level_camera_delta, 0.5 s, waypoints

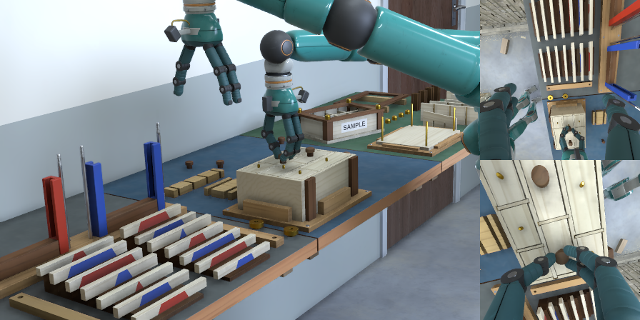R 73 459 1688, 2 100 -3, 67 -3 -74, 11, tips 0 -14 145, 12 13 146, -12 14 147. L -79 270 1450, 0 100 0, -70 0 71, 126, tips 0 75 145, 12 -74 147, -12 -74 147. Base. Camera 598, -1 27 96, 100 5 0

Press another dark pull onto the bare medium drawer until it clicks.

R500509500500500500489t500518492i500488495m500486494 L500500500 B500500500
